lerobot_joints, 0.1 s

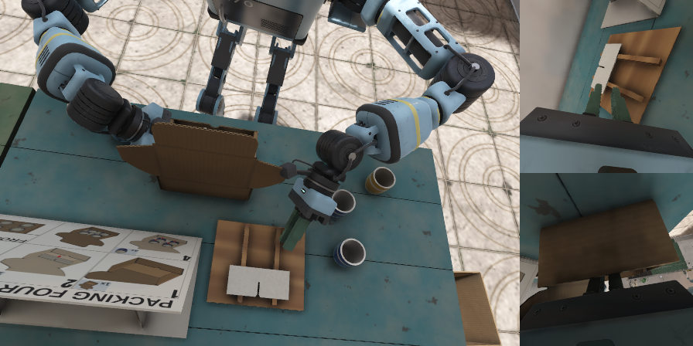R joints 107 29 -68 82 111 -71 126, 573 -31 60, -13 74 -66, -99 -17 0, 8. L joints 128 48 -102 100 44 -43 -6, 705 223 70, 80 -19 -57, -60 -24 -76, 18. Torso joints 292. Base. Camera 879 104 697, -44 4 -90, -23 96 16
{"right_j1.pos": 107.0, "right_j2.pos": 29.4, "right_j3.pos": -67.7, "right_j4.pos": 82.2, "right_j5.pos": 111.3, "right_j6.pos": -70.7, "right_j7.pos": 125.7, "right_grip.pos": 7, "left_j1.pos": 128.2, "left_j2.pos": 48.3, "left_j3.pos": -101.7, "left_j4.pos": 100.0, "left_j5.pos": 43.7, "left_j6.pos": -43.3, "left_j7.pos": -5.7, "left_grip.pos": 16, "t1.pos": 292.2, "forward.pos": 0.0, "left.pos": 0.0, "turn_left.pos": 0.0}

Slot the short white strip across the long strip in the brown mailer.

{"right_j1.pos": 106.9, "right_j2.pos": 29.4, "right_j3.pos": -67.7, "right_j4.pos": 82.2, "right_j5.pos": 111.3, "right_j6.pos": -70.6, "right_j7.pos": 125.6, "right_grip.pos": 8, "left_j1.pos": 128.4, "left_j2.pos": 42.6, "left_j3.pos": -104.6, "left_j4.pos": 93.9, "left_j5.pos": 41.9, "left_j6.pos": -42.5, "left_j7.pos": -9.6, "left_grip.pos": 16, "t1.pos": 293.6, "forward.pos": 0.1, "left.pos": -0.2, "turn_left.pos": 0.0}
